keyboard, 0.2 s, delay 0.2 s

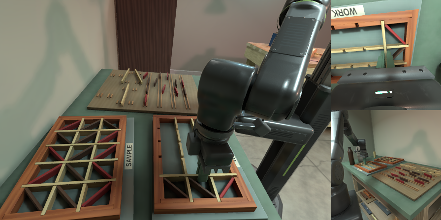R 113 332 264, 3 100 0, 6 0 -100, 5. Camera 368, 4 53 85, 100 -8 0

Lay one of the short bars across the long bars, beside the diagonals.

> r1 x5
